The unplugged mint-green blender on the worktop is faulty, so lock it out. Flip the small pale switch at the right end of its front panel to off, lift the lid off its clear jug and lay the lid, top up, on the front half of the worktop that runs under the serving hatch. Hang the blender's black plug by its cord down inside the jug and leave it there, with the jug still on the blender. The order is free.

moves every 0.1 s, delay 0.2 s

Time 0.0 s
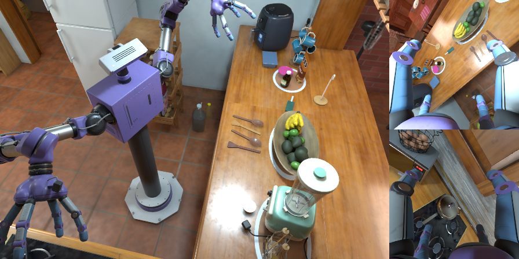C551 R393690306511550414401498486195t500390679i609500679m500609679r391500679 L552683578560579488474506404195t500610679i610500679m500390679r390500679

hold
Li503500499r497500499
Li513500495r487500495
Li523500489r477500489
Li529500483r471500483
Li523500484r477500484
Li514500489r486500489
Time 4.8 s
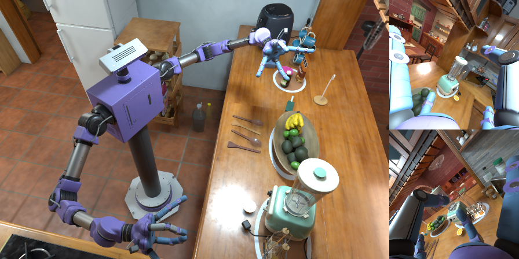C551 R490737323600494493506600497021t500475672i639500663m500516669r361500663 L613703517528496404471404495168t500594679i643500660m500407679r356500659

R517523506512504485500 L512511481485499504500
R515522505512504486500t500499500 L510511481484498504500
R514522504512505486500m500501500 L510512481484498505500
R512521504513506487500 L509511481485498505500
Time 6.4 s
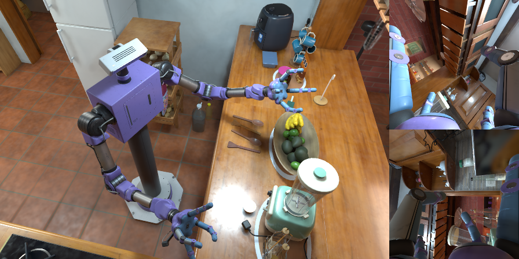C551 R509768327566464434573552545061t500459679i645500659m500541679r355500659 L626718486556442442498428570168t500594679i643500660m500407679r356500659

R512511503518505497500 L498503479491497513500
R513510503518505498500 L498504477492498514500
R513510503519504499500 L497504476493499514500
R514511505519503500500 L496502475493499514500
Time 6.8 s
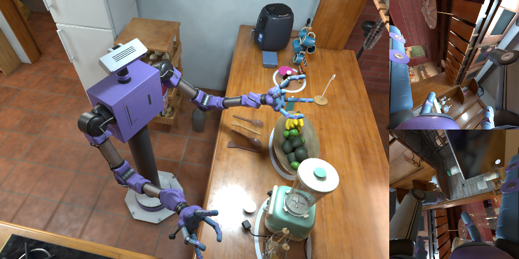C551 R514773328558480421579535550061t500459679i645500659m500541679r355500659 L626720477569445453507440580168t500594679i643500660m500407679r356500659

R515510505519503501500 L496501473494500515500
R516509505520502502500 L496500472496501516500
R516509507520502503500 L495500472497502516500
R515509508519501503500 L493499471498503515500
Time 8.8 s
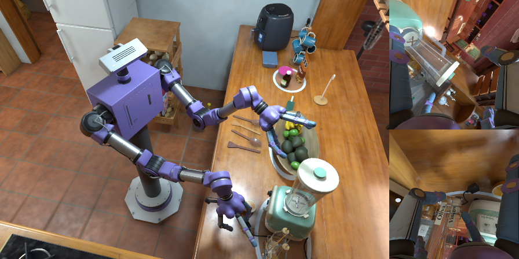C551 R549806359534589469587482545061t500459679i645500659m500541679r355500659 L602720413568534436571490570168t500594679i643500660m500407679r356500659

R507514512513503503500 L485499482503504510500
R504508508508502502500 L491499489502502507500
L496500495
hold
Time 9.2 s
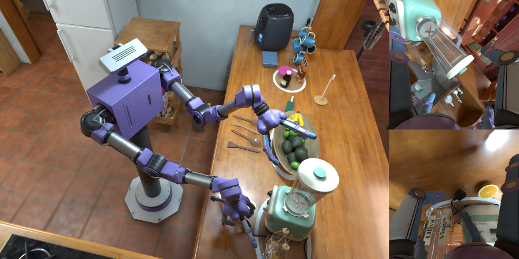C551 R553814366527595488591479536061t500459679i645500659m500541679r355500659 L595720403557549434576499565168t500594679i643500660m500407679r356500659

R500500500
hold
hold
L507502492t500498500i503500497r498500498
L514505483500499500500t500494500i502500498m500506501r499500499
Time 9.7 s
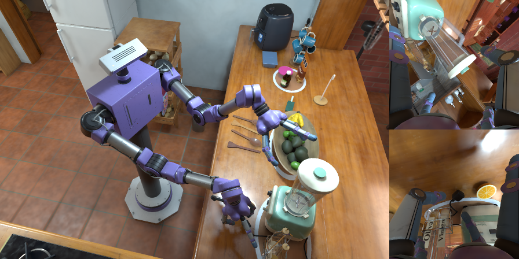C551 R553814366527596489591478536061t500459679i645500659m500541679r355500659 L594720403556550434576500565168t500594679i643500660m500407679r356500659

L519508476t500499500i503500497m500500499r498500498
L521507473500499500500t500496500i503500498m500506501r499500499
L522507474500498500500t500502500i505500496m500498500r496500497
L520506476
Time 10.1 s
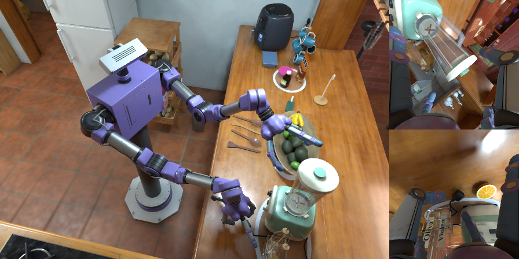C551 R553814366527596489591478536061t500459679i645500659m500541679r355500659 L599722396556550435576500565161t500590679i642500661m500410679r357500660

L517504479i502500498m500497499r497500497
L515501483r499500499
L513501486i502500498
L511500489
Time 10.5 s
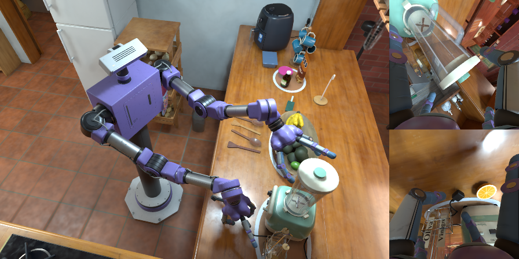C551 R553814366527596489591478536061t500459679i645500659m500541679r355500659 L608725386557551436575500567164t500592679i645500659m500408679r354500657

L507500494
hold
hold
Lt500494499i502500498m500506500
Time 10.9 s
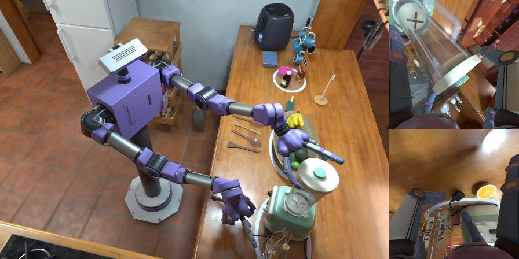C551 R553814366527596489591478536061t500459679i645500659m500541679r355500659 L612725381557551436575500567165t500592679i644500660m500408679r354500657

Lt500488499m500513500
Lt500489500m500513500
Lt500493500m500513500
Lt500496500m500513500
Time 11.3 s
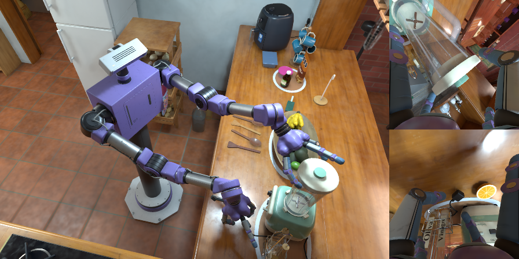C551 R553814366527596489591478536061t500459679i645500659m500541679r355500659 L612725381558550436575500567154t500586679i643500660m500413679r354500657

Lt500499500m500506500
Lt500503500i502500498m500505500r502500502
L500500500t500497501i498500501m500511500r507500506
Lt500492500i494500505m500516499
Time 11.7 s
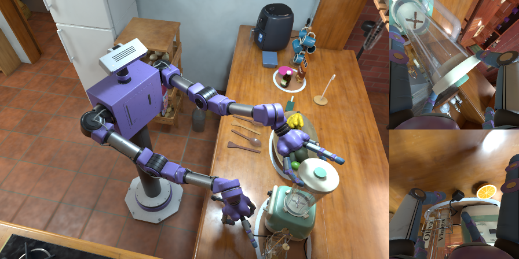C551 R553814366527596489591478536061t500459679i645500659m500541679r355500659 L612725381558550436575500567138t500581679i643500660m500423679r354500657

Li492500506m500514499r508500506
Lt500484499i494500504m500519498r508500506
Li495500503r508500506
Li499500501m499519498r508500505
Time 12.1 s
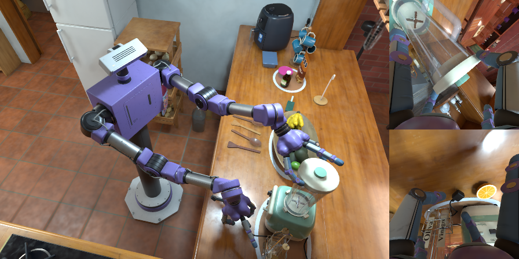C551 R553814366527596489591478536061t500459679i645500659m500541679r355500659 L612725381558550436575500567135t500581679i635500667m500427679r361500663

L500498500i502500499r508500505
L499491501499500499500r508500505
L497481503497500498500r508500505
L495475505497500497500m500518498r509500505
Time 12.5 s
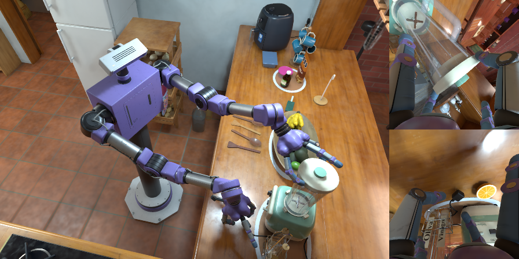C551 R553814366527596489591478536061t500459679i645500659m500541679r355500659 L612725381558550436575500567131t500579679i627500672m500428679r371500670

L493473508497500497500
L488478513
L484486519r503500501
L480494524
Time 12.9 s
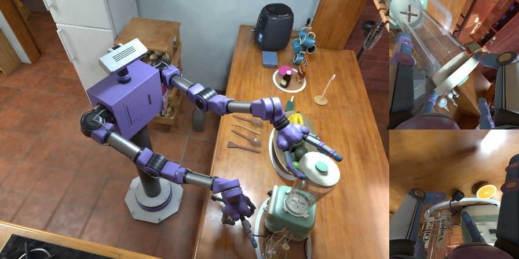C551 R553814366527596489591478536061t500459679i645500659m500541679r355500659 L610716383559546434575500567128t500577679i629500671m501430679r380500675

L478499528502500501500t500486500i499500500m499519498r503500501
L475501531503500502500
L472503533503500502500
L472511535503500503500t500487499i496500502
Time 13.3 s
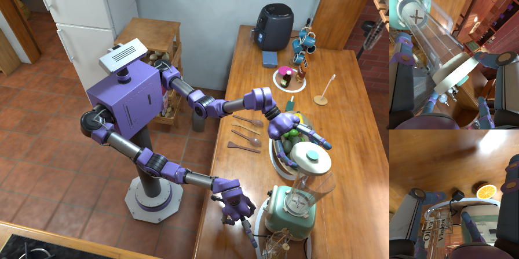C551 R553814366527596489591478536061t500459679i645500659m500541679r355500659 L602712393559546434574500567125t500576679i629500671m501431679r383500677

L473520535504500504500i494500504
L478530532506500505500
L482538528506501506500i495500502
L487545524507501506500i499500500
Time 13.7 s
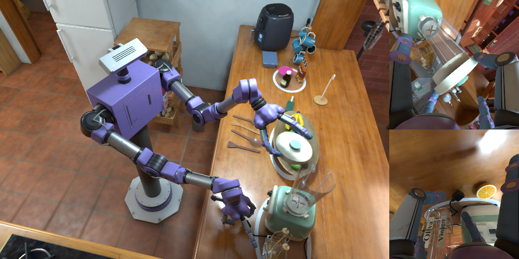C551 R553814366527596489591478536061t500459679i645500659m500541679r355500659 L590716408558550436574500567122t500574679i625500673m500432679r384500677

L491548521507501506500
L492548518507501506500i497500501
L492549518507501505500
L492549518506501505500t500487499m499519497
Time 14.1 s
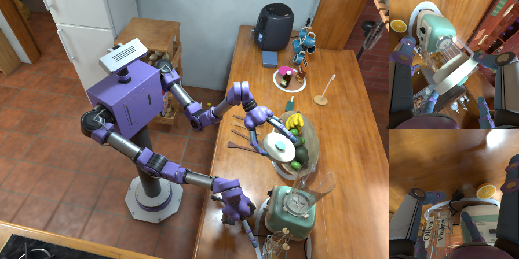C551 R553814366527596489591478536061t500459679i645500659m500541679r355500659 L583734419553559440575500566120t500573679i622500675m500433679r384500677

L492549518506500506500i496500501
L492549519506500506500
L491549519506501506500
L492548519507501505500
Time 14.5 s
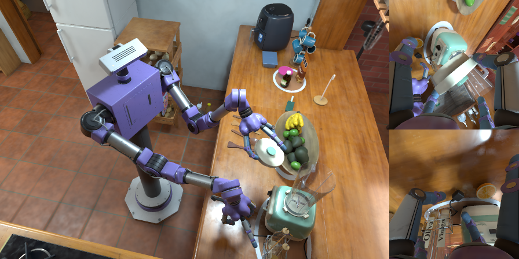C551 R553814366527596489591478536061t500459679i645500659m500541679r355500659 L580755427548568444575500566119t500573679i617500676m500435679r384500677

L492547518507501505500
L492545517506501505500
L493541516505500505500
L495532512504500504500
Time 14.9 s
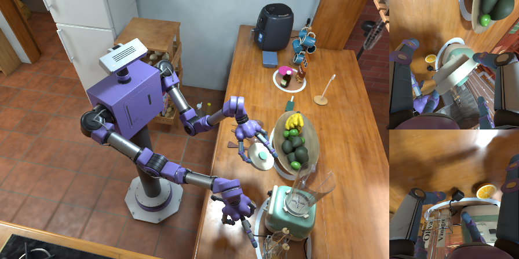C551 R553814366527596489591478536061t500459679i645500659m500541679r355500659 L576776436543576450576500565117t500572679i615500677m500435679r384500677

L496521508503500503500
L498510504
hold
L500500500
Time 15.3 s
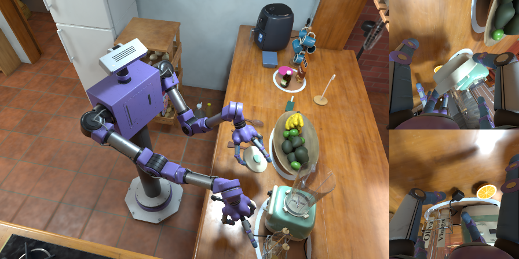C551 R553814366527596489591478536061t500459679i645500659m500541679r355500659 L573790441538580455576500565116t500572679i615500677m500436679r384500677

hold
L500502500
L500512500502500501500
L500525500504500503500
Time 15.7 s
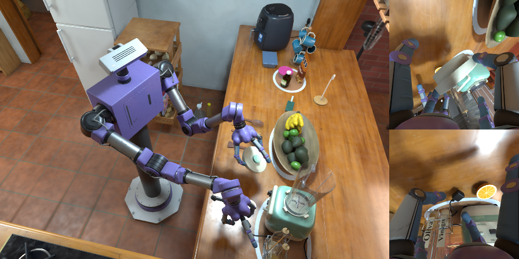C551 R553814366527596489591478536061t500459679i645500659m500541679r355500659 L573791442538581455576500565115t500571679i615500677m500437679r384500677

L501539499505500504500
L501548500506500505500
L500547500505500505500
L500541500504500503500
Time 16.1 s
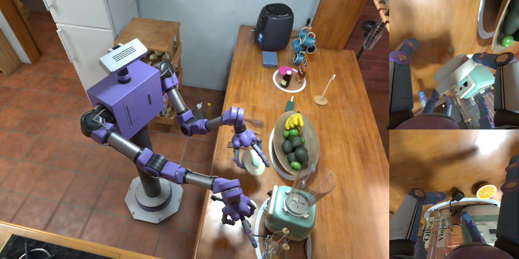C551 R553814366527596489591478536061t500459679i645500659m500541679r355500659 L573801442535584459576500565115t500571679i615500677m500437679r384500677

L499533501
L497525503502500501500
L494519508504500504500
L491515510508500507500
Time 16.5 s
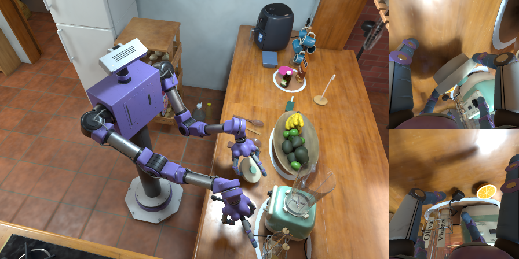C551 R553814366527596489591478536061t500459679i645500659m500541679r355500659 L573820442530588464576500565114t500571679i615500677m500437679r384500677

L491516510512500510500
L493517508514500512500
L495517506514500512500
L497515504512500510500t500491499m500511498
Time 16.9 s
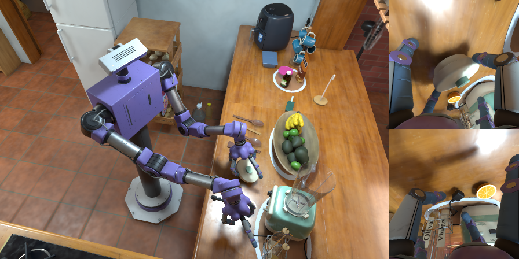C551 R553814366527596489591478536061t500459679i645500659m500541679r355500659 L569827446522594474576500565114t500571679i615500677m500438679r384500677

L498509502508500506500t500497500m500504500
Lt500501500m500499500
Lt500504500m500497500
Lt500505501m500495500
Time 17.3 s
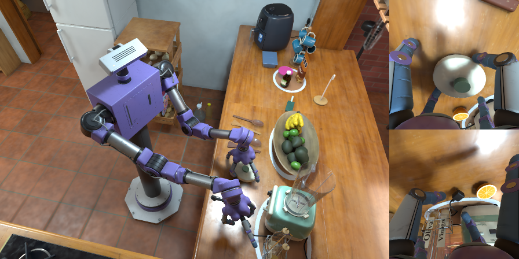C551 R553814366527596489591478536061t500459679i645500659m500541679r355500659 L567834449509599490576500565114t500571679i615500677m499437679r384500677

Lt500525501i514500493m501470499r485500492
Lt500531501i517500491m501466500r483500491
Lt500522499i521500488m501473499r483500490
Lt500507498i515500490m500489499r484500489
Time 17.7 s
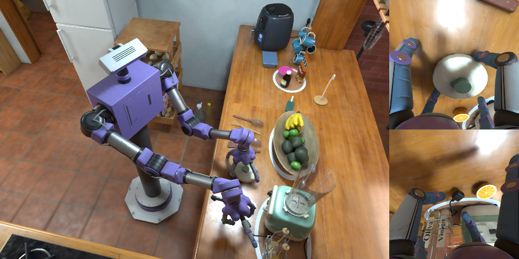C551 R553814366527596489591478536061t500459679i645500659m500541679r355500659 L567834449508599491576500565132t500580680i617500676m499429679r382500676

Lt500497499i512500492r486500490
Lt500495499i509500493r489500492
Li506500495
Lr498500498
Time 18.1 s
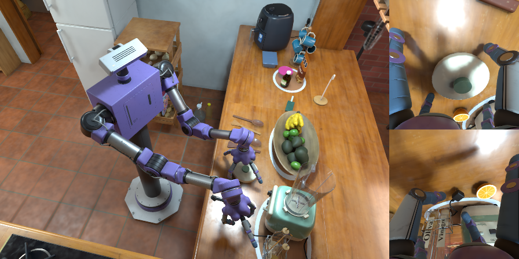C551 R553814366527596489591478536061t500459679i645500659m500541679r355500659 L567834449508599491576500565179t500601679i639500663m500403679r360500662

Li504500496
Lr497500497
R501502500 L500498501499500500500
R507509502499501501500 L501489502496500497500i503500497
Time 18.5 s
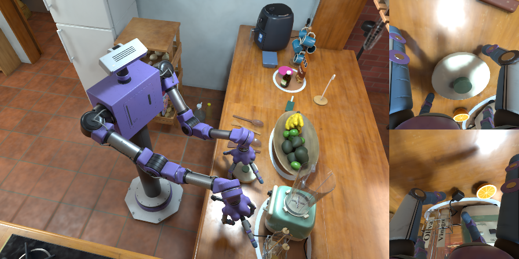C551 R553814366527596489591478536061t500459679i645500659m500541679r355500659 L567834449508599491576500565175t500597679i642500661m500403679r357500660

R513517505498502502500 L502478504492500494500i503500497
R516523506497502502500 L502469506489500491500
R516527504497502502500 L504465508488500489500i503500497
R512525501497502501500 L508463512487499489500
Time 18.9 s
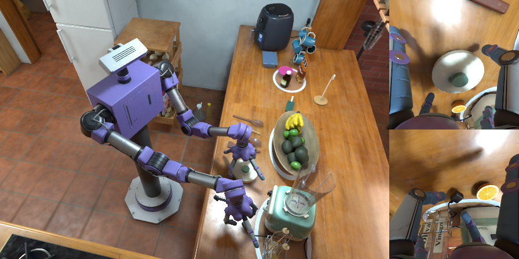C551 R557819368525596487592481535061t500459679i645500659m500541679r355500659 L568827450514597483576500565175t500597679i641500662m500403679r357500660

R508521500 L512463518487499489500i503500497
R506519499 L516463524487498489500i503500497
R504515497 L518465528488497489500i503500497
R502509498 L520466530488497489500i506500494
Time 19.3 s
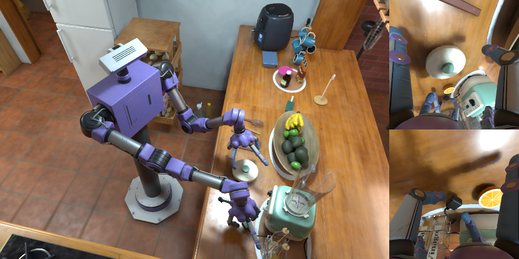C551 R561829368523596484593483533061t500459679i645500659m500541679r355500659 L572810455531588465575500566175t500597679i640500663m500403679r357500660

R501503500 L520466530488497489500
L520467528488497490500
L518471525490498491500
L513478519492499493500
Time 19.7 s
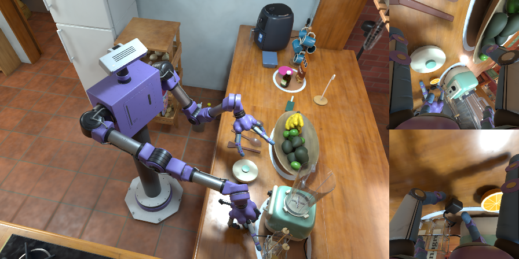C551 R562833367523596484593483533061t500459679i645500659m500541679r355500659 L581795467547575452572499569175t500597679i640500663m500403679r357500660

L508486513494499495500
L504493507
hold
hold
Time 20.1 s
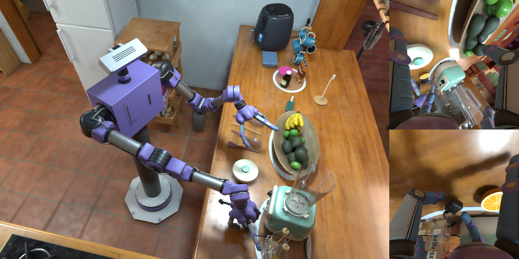C551 R562832367523596484593483533061t500459679i645500659m500541679r355500659 L587786475554565446570500571175t500597679i640500663m500403679r356500660

hold
Rt500506500m500494500
R500501500t500512500m500488500
R500502500t500512500m500488500
R500502500t500512500m500487500
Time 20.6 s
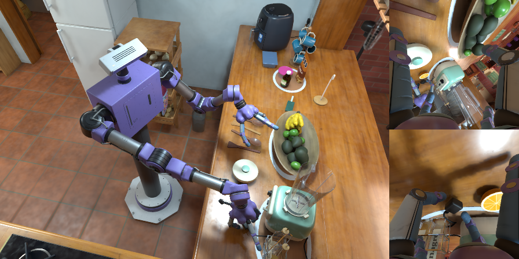C551 R562833367523596484593483533056t500462679i645500659m500538679r355500659 L587786475554564446570500571175t500597679i640500663m500403679r356500660

R500502500t500506500m500493499
Rt500506497i500500499m500490495r500500499
Rt500513492i497500503m500480488r503500503
Rt500520487i493500505m500470481r507500505
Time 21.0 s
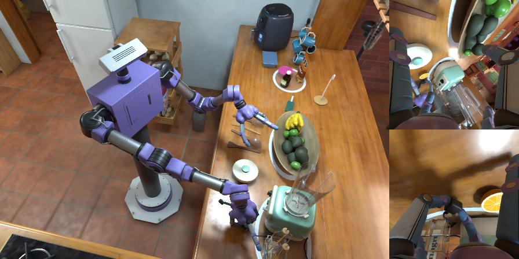C551 R562833367523596484593483533034t500474680i645500659m500527680r355500659 L587786475554564446570500571175t500597679i640500663m500403679r356500660

Rt500521488i492500506r508500506
R500496499i492500506r508500506
R500488498i492500505m500472484r508500505
R500479497i492500505r508500505
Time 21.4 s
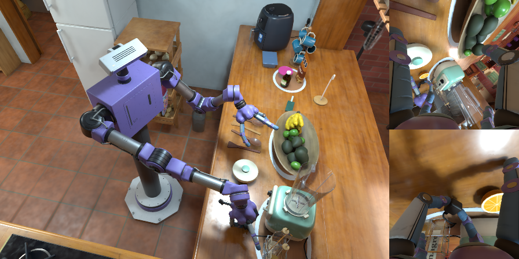C551 R562833367523596484593483533030t500475678i636500665m500525677r364500665 L587786475554564446570500571175t500597679i640500663m500403679r356500660

R500476497i492500505r508500505
R499477497i492500505r508500505
R499482498i491500505r509500505
R500489498
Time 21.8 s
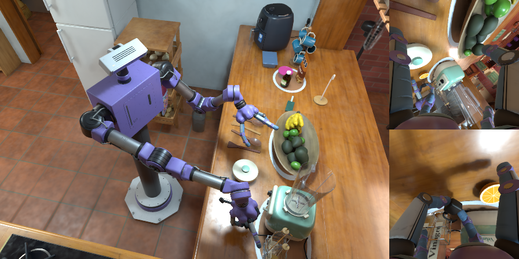C551 R562825366523596484593483533030t500475678i627500672m500525678r373500672 L587786475554564446570500571175t500597679i640500663m500403679r356500660

R500495499
Ri496500501m501472484r503500501
hold
Ri497500501r503500501
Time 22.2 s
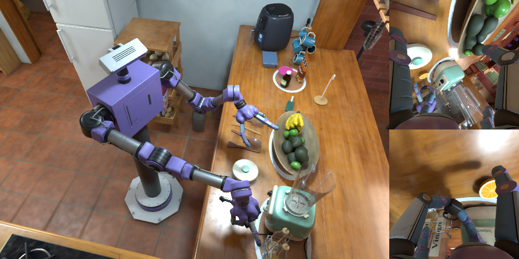C551 R562821366523596484593483533030t500475678i619500676m500525678r381500676 L587786475554564446570500571175t500597679i640500663m500403679r356500660

R500495500498499499500
R499486501495497498500
R497477502493494497500
R496470502491493496500
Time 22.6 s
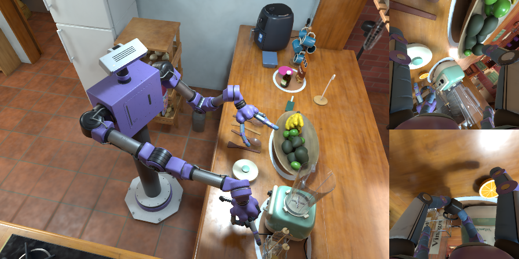C551 R562819366524595482592483535030t500475678i616500677m500525678r384500677 L587786475554564446570500571175t500597679i640500663m500403679r356500660

R497464502488492495500
R498459502487491495500
R500456501486490495500
R501456499486489495500
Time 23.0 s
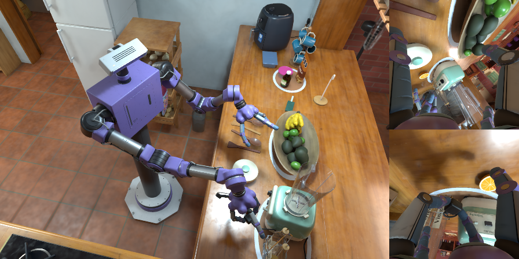C551 R561805366533590472586483548030t500475678i616500677m500525678r384500677 L587786475554564446570500571175t500597679i640500663m500403679r356500660

R504455498487489495500
R507455498487489495500
R510455497487488494500
R511455496487488494500
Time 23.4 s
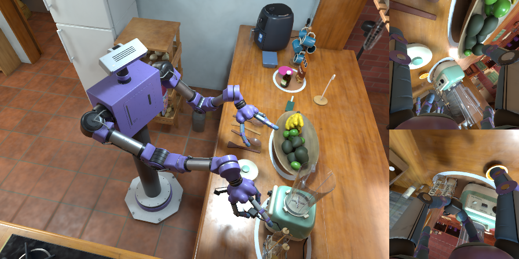C551 R562786365545580461576488564030t500475678i616500677m500525678r384500677 L587786475554564446570500571175t500597679i640500663m500403679r356500660

R512453495487489494500
R514452495486489494500
R517453495486490494500
R520454494487491494500
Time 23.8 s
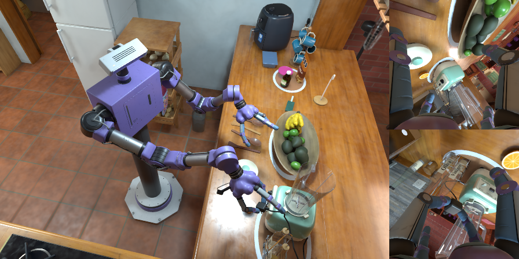C551 R568765363559568456563497578030t500475678i616500677m500525678r384500677 L587786475554564446570500571175t500597679i640500663m500403679r356500660

R522455494488492493500
R523455494488493493500
R524455494488494493500
R525455495488493493500
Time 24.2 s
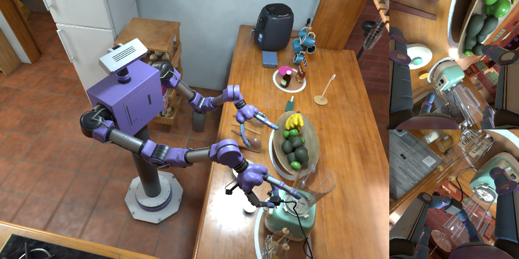C551 R577745361570554453552508585030t500475678i616500677m501525678r384500677 L587786475554565446570500571175t500597679i640500663m500403679r356500660

R525458496488493493500
R527461498489494493500m497472484
R529467502491494494500
R531474507492494495500
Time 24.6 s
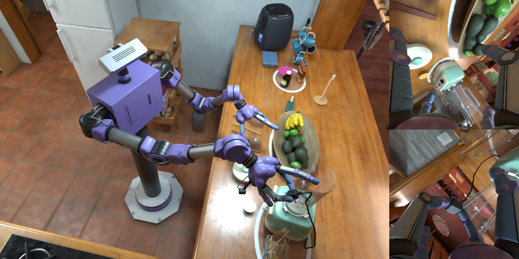C551 R588726358578539452545519587030t500475678i616500677m502525678r384500677 L587786475554565446570500571175t500597679i640500663m500403679r356500660

R529483512494496496500 L500500500
R526490517496497497500
R522496519
R517499517 L500500500
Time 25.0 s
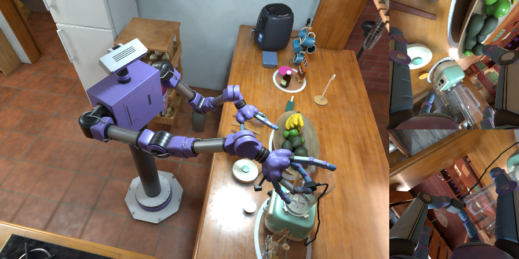C551 R601716361583530453540527588030t500475678i616500677m502525678r384500677 L587786475554565446570500571175t500597679i640500663m500403679r356500660

R511501513
hold
hold
Rm496472483
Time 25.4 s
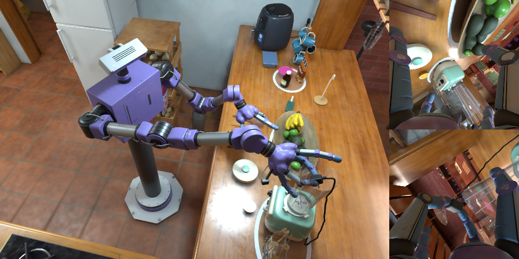C551 R607716367584529454539527588030t500476678i616500677m502526678r384500677 L587786475554565446570500571175t500597679i640500663m500403679r356500660

hold
hold
hold
hold
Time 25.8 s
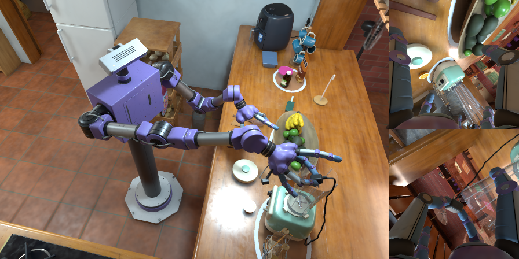C551 R607716367584529454539527588030t500476678i616500677m500526678r384500677 L587786475554565446570500571175t500597679i640500663m500403679r356500660

R504504502500499497500t501517490m498475486r501500501
R508508504500499495500t501514493i499500500m498480490
R508511505500500495500t501511494m498484492
R506510504501500496500t500509496m498486494r501500500
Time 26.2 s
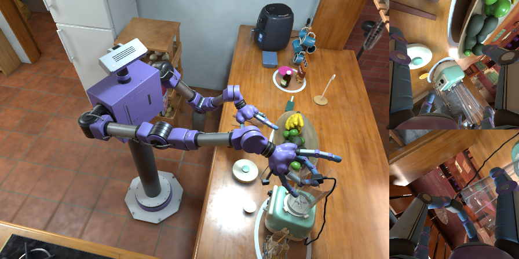C551 R608717368585527454539526588030t500476677i616500677m500526678r384500677 L587786475554564446570500571175t500597679i640500663m500403679r356500660

R505510502502500497500t501508496m499488494
R503510500502500498500t500507497i501500500m499489495
R502509501502500499500t501506497m500490495
R502509501502500499500m500491496
